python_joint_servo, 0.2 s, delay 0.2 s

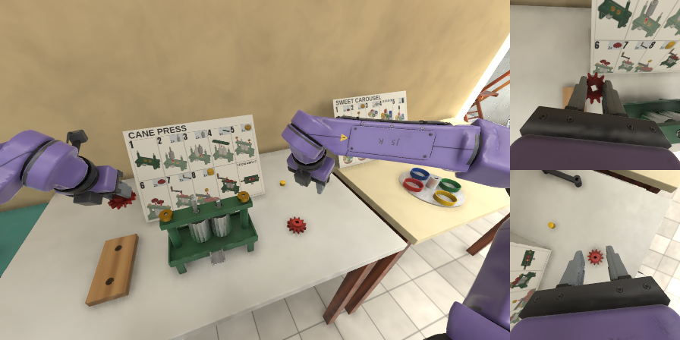R joints 151 54 47 118 60 115 70, 466 -307 184, 24 -38 -89, -85 -53 0, 41. L joints 134 46 60 104 76 73 24, 587 177 194, 54 -11 -83, -20 -98 -1, 30. Torso joints 569. Base. Camera 133 -28 539, 75 -26 -60, -33 -95 0
right.servo_j([2.635, 0.934, 0.821, 2.054, 1.040, 2.001, 1.215])
right.gripper.move(0.041)
left.servo_j([2.342, 0.807, 1.053, 1.821, 1.324, 1.279, 0.412])
left.gripper.move(0.030)
torso.move(0.569)
base.move(0.000, 0.000, 0.000)

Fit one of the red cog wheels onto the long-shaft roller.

right.servo_j([2.635, 0.935, 0.821, 2.055, 1.040, 2.001, 1.215])
left.servo_j([2.410, 0.673, 1.213, 1.839, 1.479, 1.354, 0.317])
left.gripper.move(0.020)
